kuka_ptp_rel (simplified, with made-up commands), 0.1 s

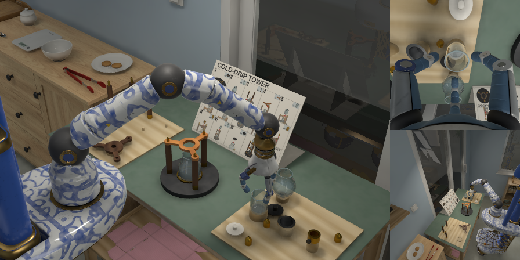R joints 37 52 -3 76 3 53 -101, 502 -350 120, 0 1 -100, 50 87 1, 70, tips 0 -43 146, 37 22 147, -37 21 146. Torso joints 579. Base. Camera -562 -1105 1256, 59 57 -57, 69 -72 -1

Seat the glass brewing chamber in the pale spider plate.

PTP_REL {A1 0.02, A2 0.54, A3 0.06, A4 0.03, A5 -0.01, A6 -0.58, A7 0.01}
GRIP(69.7)
